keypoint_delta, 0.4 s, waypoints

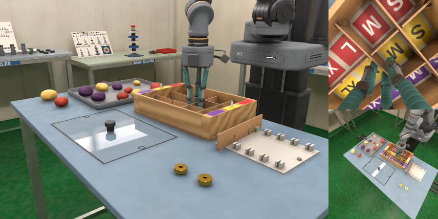R 105 294 913, 0 100 0, 67 0 -74, 22. Base. Camera 336, 0 32 95, 100 0 0

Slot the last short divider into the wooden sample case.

R503466496499500500499500500 B500500500
